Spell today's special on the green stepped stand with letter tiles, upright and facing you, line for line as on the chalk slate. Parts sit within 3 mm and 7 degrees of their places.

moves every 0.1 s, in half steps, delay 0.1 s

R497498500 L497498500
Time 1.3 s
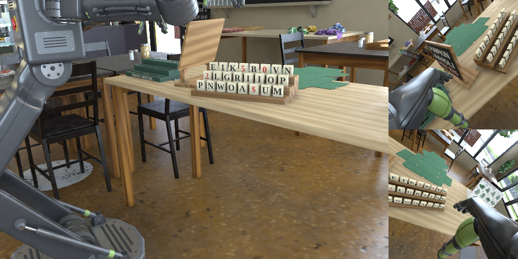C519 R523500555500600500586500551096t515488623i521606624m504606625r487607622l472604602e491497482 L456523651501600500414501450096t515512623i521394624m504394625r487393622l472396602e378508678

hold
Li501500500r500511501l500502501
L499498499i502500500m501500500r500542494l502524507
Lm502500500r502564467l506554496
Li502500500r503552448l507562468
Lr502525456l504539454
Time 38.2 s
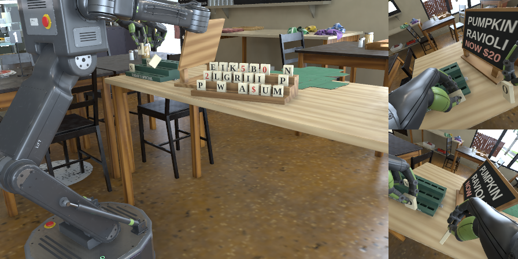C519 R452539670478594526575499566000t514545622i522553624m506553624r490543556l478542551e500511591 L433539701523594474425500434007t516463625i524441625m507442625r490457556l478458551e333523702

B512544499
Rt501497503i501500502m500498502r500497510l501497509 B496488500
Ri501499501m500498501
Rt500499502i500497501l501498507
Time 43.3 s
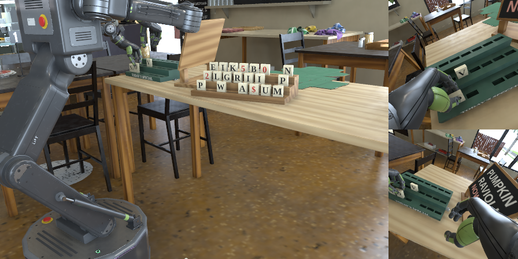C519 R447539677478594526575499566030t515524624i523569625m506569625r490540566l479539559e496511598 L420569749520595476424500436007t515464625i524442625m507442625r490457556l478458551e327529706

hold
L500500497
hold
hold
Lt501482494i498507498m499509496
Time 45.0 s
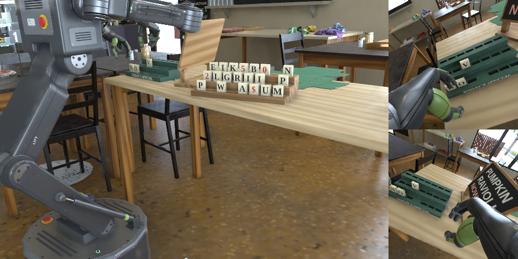C519 R445538673478594526575499566030t515524624i523569625m506569625r490540566l479539559e496511597 L404557741519596481431499428052t515487624i524420625m507420625r490460562l478461556e308521704

R491496476 L404520450501486507500r500500502l500500502
R492496480 L407526450503486506500r500500502
L410536450503484506500r500500502
L411542452503484506500l501500501
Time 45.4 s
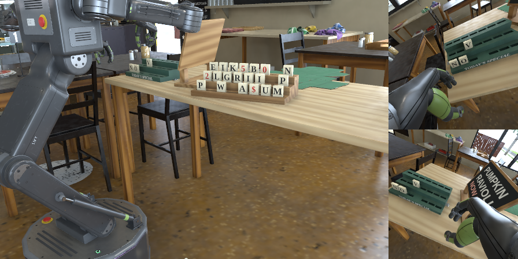C519 R443538668478594526575499566030t515524624i523569625m506569625r490540566l479539559e496511596 L380562729516598486440498420052t515487624i524420625m507420625r490460565l478461559e288507694

L417550452503486506500
L421558453503486506500
R500498497 L425566455501486504500
L432572457501486504500
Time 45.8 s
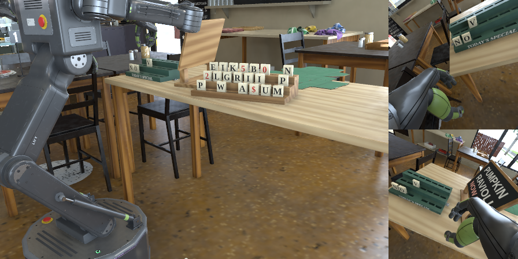C519 R443538668478594526575499566030t515524624i523569625m506569625r490540566l479539559e496511596 L362575719513598489450497414052t515487624i524420625m507420625r490460566l479461559e280489687

L441580460503484506500
L447588464504484507500
L457592469504486507500
L463594472504486507500
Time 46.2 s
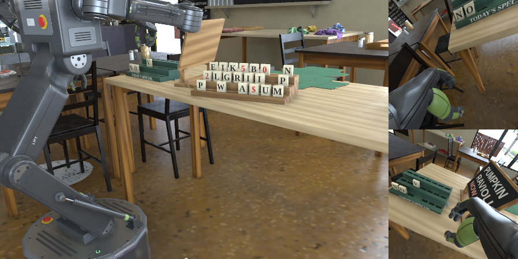C519 R443538668478594526575499566030t515524624i523569625m506569625r490540566l479539559e496511596 L349594711510599492460497408052t515487624i524420625m507420625r490460566l479461559e280491687

L468598475505486506500
L475600477504486504500
L480602478503486506500
L481604482504486507500e526590495
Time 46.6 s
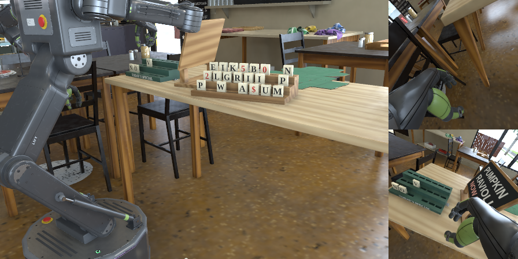C519 R443538668478594526575499566030t515524624i523569625m506569625r490540566l479539559e496511596 L343616706508600495470497405052t515487624i524420625m507420625r490460566l479461559e282508688

L482604484504486507500e530588491
L486604485503486506500e533590483
L485606484503484506500e535590476
L485600487505486506500e538586470
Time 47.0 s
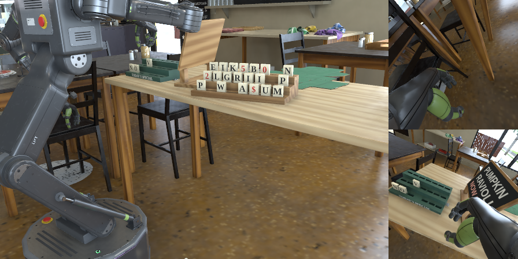C519 R443538668478594526575499566030t515524624i523569625m506569625r490540566l479539559e496511596 L338640703503600497481498402052t515487624i524420625m507420625r490460566l479461559e288527686

L485588487505488506500e536574469
L488572490503490506500e532558473
L492540494500494503500e519532485
L497510497
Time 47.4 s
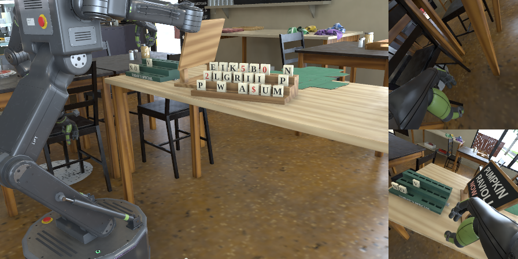C519 R443538668478594526575499566030t515524624i523569625m506569625r490540566l479539559e496511596 L335659701500600500490500401052t515487624i524420625m507420625r490460566l479461559e296544680

hold
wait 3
L500498500
L500498503
hold
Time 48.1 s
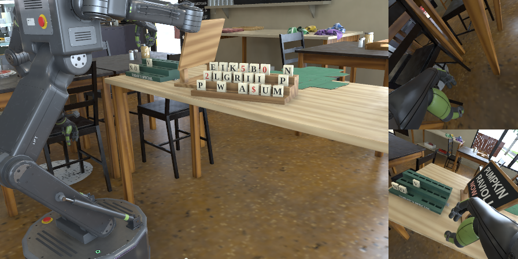C519 R443538668478594526575499566030t515524624i523569625m506569625r490540566l479539559e496511596 L335659701500600500490500400052t515487624i524420625m507420625r490460566l479461559e297545679

hold
L500498497
hold
B499497499
B497488493
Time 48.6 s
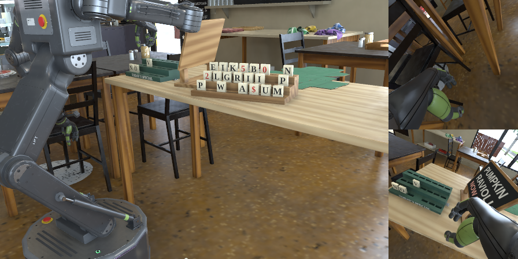C519 R443538668478594526575499566030t515524624i523569625m506569625r490540566l479539559e496511596 L335659702500600500490500400052t515487624i524420625m507420625r490460566l479461559e297545679

B493476485
B489464478
B485453472
B483446468
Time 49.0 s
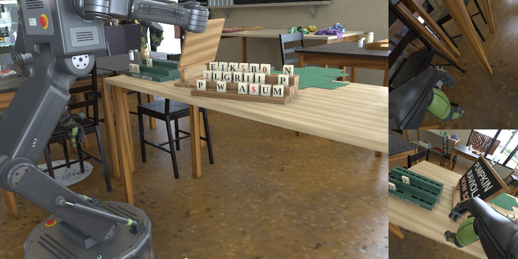C519 R453538655480594527578499562030t515524624i523569625m506569625r490540566l479539559e502511582 L347659693500600499485499401052t515487624i524420625m507420625r490460566l479461559e306545674

B482442465
B481441464
B481443465
B483448468
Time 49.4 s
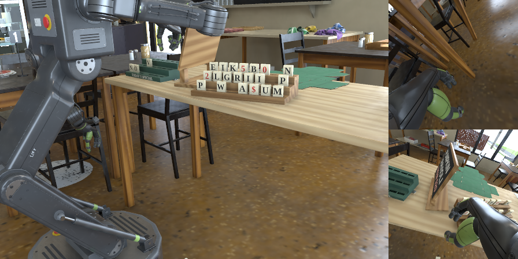C519 R472538627482594529584499555030t515524624i523569625m506569625r490540566l479539559e514511547 L369659675500600500476499403052t515487624i524420625m507420625r490460566l479461559e328545659

B486454472
B489463478
B492475484
B496487492
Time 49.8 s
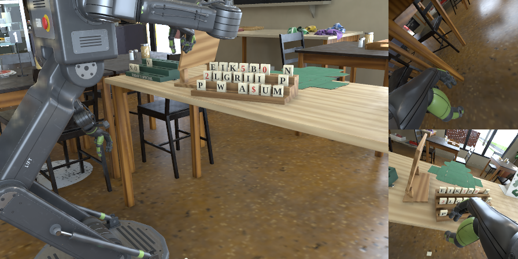C519 R487538597485594531588499547030t515524624i523569625m506569625r490540566l479539559e521511518 L389659656499600500467500406052t515487624i524420625m507420625r490460566l479461559e345545644

B501493494
B505488485
B509476469
B512463454
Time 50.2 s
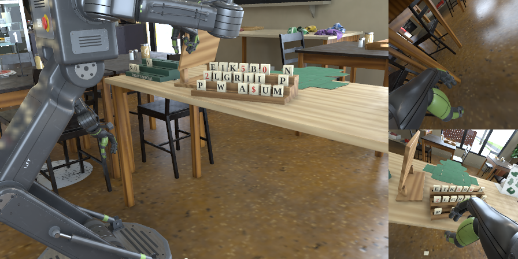C519 R491538593487594530590499543030t515524624i523569625m506569625r490540566l479539559e523511510 L396660654500600499463499407052t515487624i524420625m507420625r490460566l479461559e352545642

B515452442
B517445434
B517442431
B517443431
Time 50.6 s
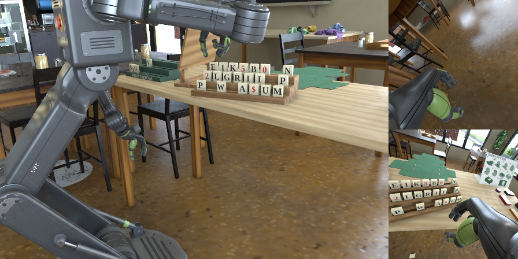C519 R515538565491594533596499529030t515524624i523569625m506569625r490540566l479539559e532511476 L430659641500600500449500414052t515487624i524420625m507420625r490460566l479461559e386545637

B516446434
B515453441
B512461452
B509472466
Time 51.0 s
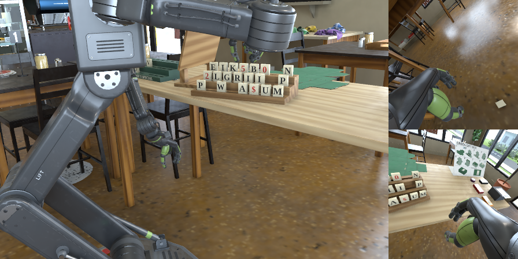C519 R538538523498594534600499507030t515524624i523569625m506569625r490540566l479539559e537511438 L473659615499600500432500427052t515487624i524420625m507420625r490460566l479461559e425545623

B505485481
hold
hold
hold
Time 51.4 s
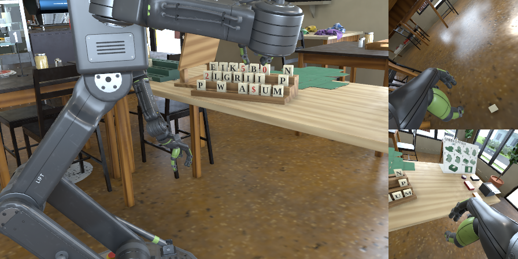C519 R542538513500594534600499502030t515524624i523569625m506569625r490540566l479539559e536511424 L481659608499600500428500430052t515487624i524420625m507420625r490460566l479461559e437545616

hold
hold
hold
hold
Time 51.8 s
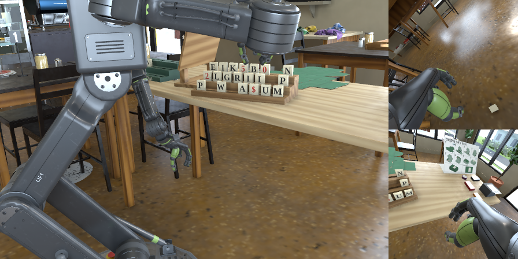C519 R542538514500594534600499502030t515524624i523569625m506569625r490540566l479539559e536511424 L481659609500600500428500430052t515487624i524420625m507420625r490460566l479461559e437545616

hold
hold
hold
hold
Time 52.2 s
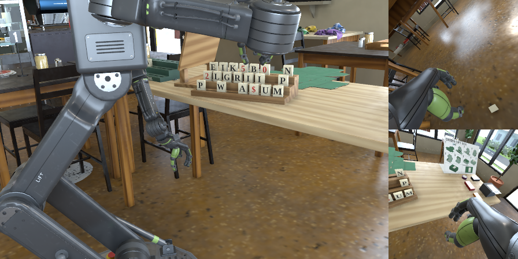C519 R542538514500594534600499502030t515524624i523569625m506569625r490540566l479539559e536511424 L481659609500600500428500430052t515487624i524420625m507420625r490460566l479461559e437545616

R500504497 L499502499
R500512497e500514500 L499510499e500514500
R499518499e500522500 L499518499e500522503
R497524497e501526501 L500524500e500526503
R499528499e500530500 L500528500e500530500
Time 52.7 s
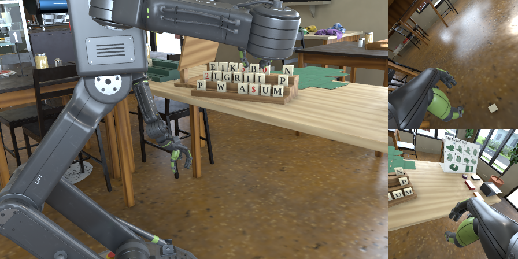C519 R542541514500594534600499502030t515524624i523569625m506569625r490540566l479539559e536514424 L481662609500600500428499430052t515487624i524420625m507420625r490460566l479461559e437548616

R500536497e500538500 L501534499e500538497
R500542497e499542499 L500542497e500542497
R500548497e499546499 L499548499e502548496
R499546499e499546499 L500546500e500546497
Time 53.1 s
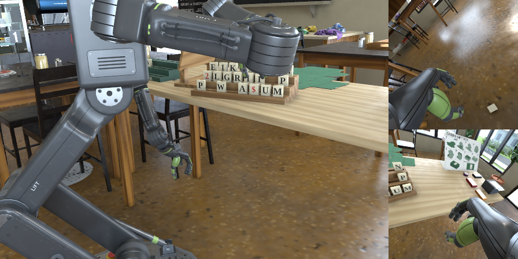C519 R542549514500594534600499502030t515524624i523569625m506569625r490540566l479539559e536521424 L481670609500600500428499430052t515487624i524420625m507420625r490460566l479461559e437556616

R497542497e500542500 L500542500e500544497
R497538497e500540500 L499538499e500540500
R500538497e500540500 L500536497e499538501
R500538497e500540500 L501536499e499540501
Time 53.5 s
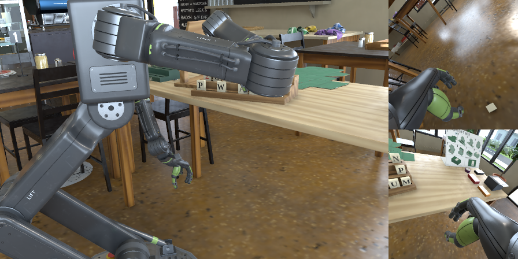C519 R542559514500594534600499502030t515524624i523569625m506569625r490540566l479539559e536531424 L481680609500600500428499430052t515487624i524420625m507420625r490460566l479461559e437566615

R500538497e500540500 L499538499e500540500
R500536497e500538500 L499536499e501538501
R500538500e500540500 L501536499e500540500
R500538500e500540500 L500536500e500540500
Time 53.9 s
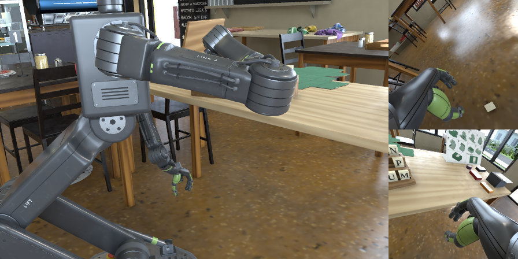C519 R542568514500594534600499502030t515524624i523569625m506569625r490540566l479539559e536540424 L481689609500600500428500430052t515487624i524420625m507420625r490460566l479461559e437574615

R500538497e500538500 L499536499e500538500
R500536497e500538500 L500536500e501538501
R500540497e500540500 L501540499e500542500
R500542500e500542500 L500542500e499544499
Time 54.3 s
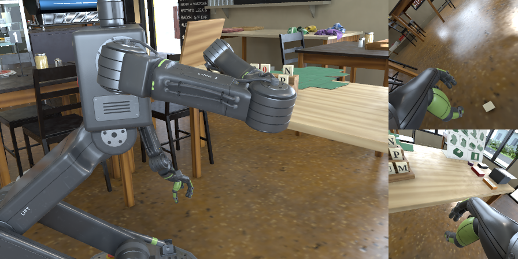C519 R542576514500594534600499502030t515524624i523569625m506569625r490540566l479539559e536549424 L481698609500600500428500430052t515487624i524420625m507420625r490460566l479461559e437583615

R500542500e500542500 L499540499e500542500
R500538497e500540500 L500536500e501540501
R500538497e500540500 L501536499e500538503
R500540497e500542500 L500540500e500542500
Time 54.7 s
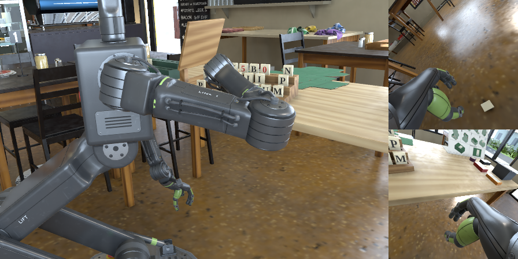C519 R542586514500594534600499502030t515524624i523569625m506569625r490540566l479539559e536558424 L481707609500600500428500430052t515487624i524420625m507420625r490460566l479461559e437592615

R499540499e500542500 L500540500e500542500
R501542499e500542500 L500540500e499542499
R501540499e500540500 L500538500e500542500
R500542497e500542500 L500540497e500542500
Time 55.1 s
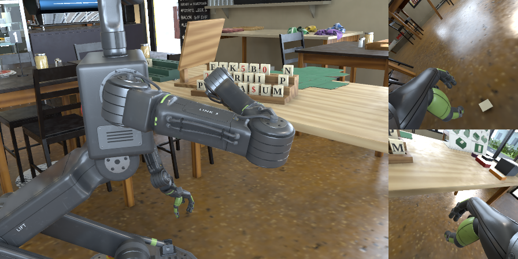C519 R542595514500594534600499502030t515524624i523569625m506569625r490540566l479539559e536567424 L481716609500600500428500430052t515487624i524420625m507420625r490460566l479461559e437601615

R500538497e500542500 L501538499e500542500
R501540499e500542500 L500540500e500542500
R500542500e500542500 L500540500e500542500
R500542500e500542500 L500540500e500542500
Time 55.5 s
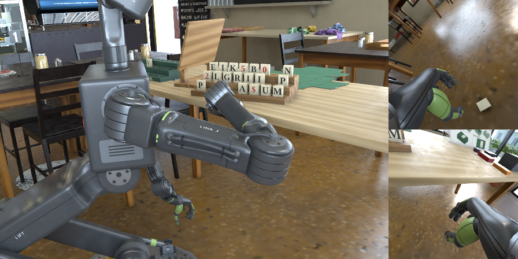C519 R542604514500594534600499502030t515524624i523569625m506569625r490540566l479539559e536576424 L481725609500600500428500430052t515487624i524420625m507420625r490460566l479461559e437611615

R500540497e500542500 L499540499e500542500
R500538497e500540500 L499538499e500540500
R501538499e500538500 L501536499e500538500
R500538500e500538500 L503536500e500540500
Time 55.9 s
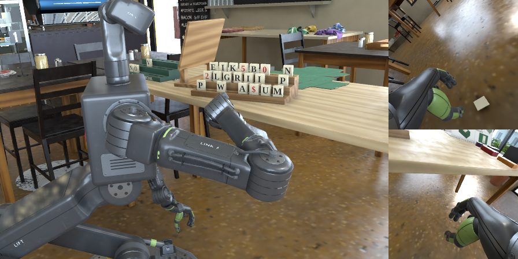C519 R542613514500594534600499502030t515524624i523569625m506569625r490540566l479539559e536585424 L480735609500600500428500430052t515487624i524420625m507420625r490460566l479461559e437620615

R500538500e500540500 L500538500e500540500
R501538499e500540500 L499538499e500540500
R501538499e500540500 L500536500e501538501
R500538497e500538500 L500536500e501538501
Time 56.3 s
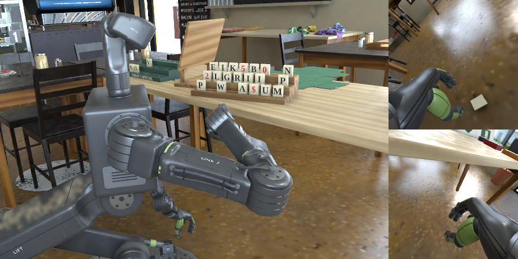C519 R542622514500594534600499502030t515524624i523569625m506569625r490540566l479539559e536594424 L481743609500600500428500430052t515487624i524420625m507420625r490460566l479461559e437628615

R500538497e500538500 L500536500e499538501
R501534499e501538501 L500534500e497538503
R500528500e503534503 L500528500e498532507
R500520500e501526501 L500520500e500524506
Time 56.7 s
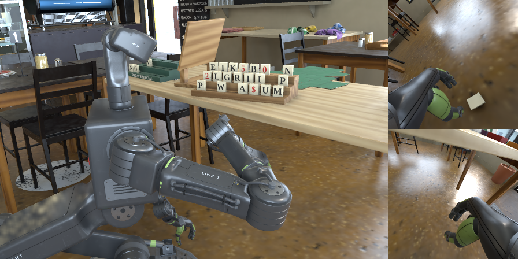C519 R542630514500594534600499502030t515524624i523569625m506569625r490540566l479539559e536603424 L481751609500600500428500430052t515487624i524420625m507420625r490460566l479461559e437637616

R501514499e500516500 L500512500e500516503
R501508499e500508500 L500508500
hold
hold
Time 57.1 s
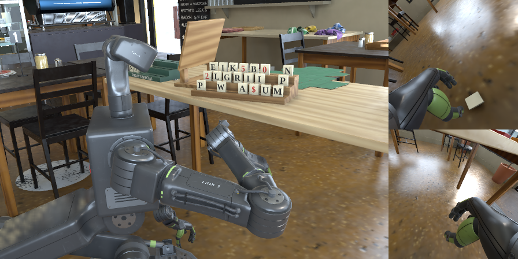C519 R542633514500594534600499502030t515524624i523569625m506569625r490540566l479539559e536606424 L481755609500600500428500430052t515487624i524420625m507420625r490460566l479461559e437641617

hold
L500542492
L500582486
L500582489
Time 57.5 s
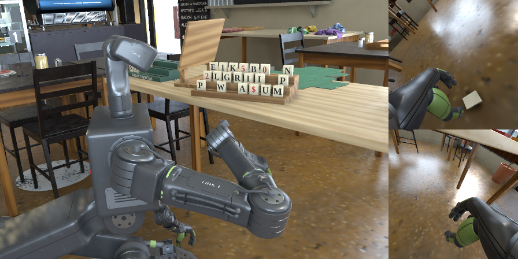C519 R542633514500594534600499502030t515524624i523569625m506569625r490540566l479539559e536606424 L481759608500600500428500430052t515487624i524420625m507420625r490460566l479461559e438644614

L503560497501500499500
L501532499
hold
hold
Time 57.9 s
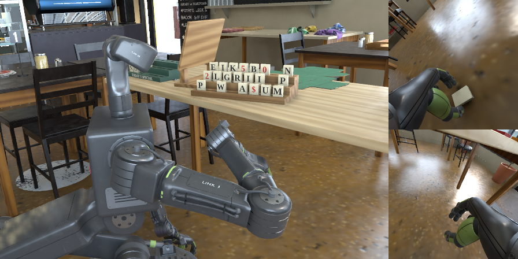C519 R542633514500594534600499502030t515524624i523569625m506569625r490540566l479539559e536607424 L481773607500600500429500430052t515487624i524420625m507420625r490460566l479461559e440654602

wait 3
L500500500
hold
L500500500
hold
hold
L500500500
L500504500
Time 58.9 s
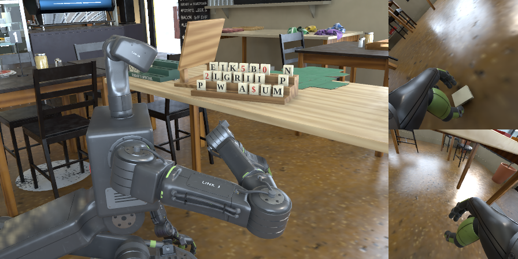C519 R542633514500594534600499502030t515524624i523569625m506569625r490540566l479539559e536607424 L481773607500600500429500430052t515487624i524420625m507420625r490460566l479461559e440654602

L500508500501500499500
L500508500503500497500
L497510500
L500510500
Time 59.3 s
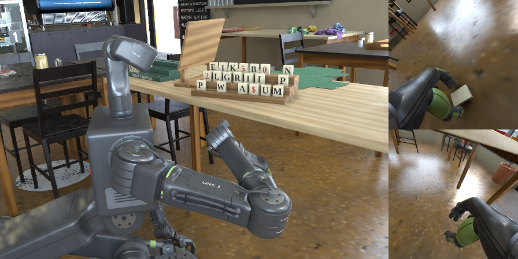C519 R542633514500594534600499502030t515524624i523569625m506569625r490540566l479539559e536607424 L480775607501600501428502430052t515487624i524420625m507420625r490460566l479461559e440656600

L500508500
L501508499
L500506500
L501504501
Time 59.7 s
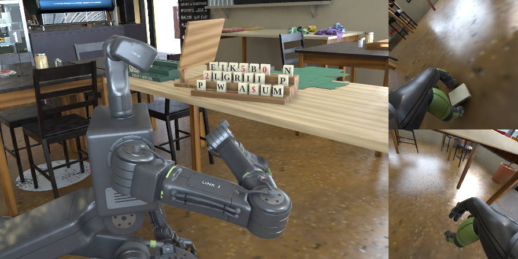C519 R542633514500594534600499502030t515524624i523569625m506569625r490540566l479539559e536607424 L480777607501600501429502430052t515487624i524420625m507420625r490460566l479461559e441658597

L501506501
L500506500
L500498500
L499498499
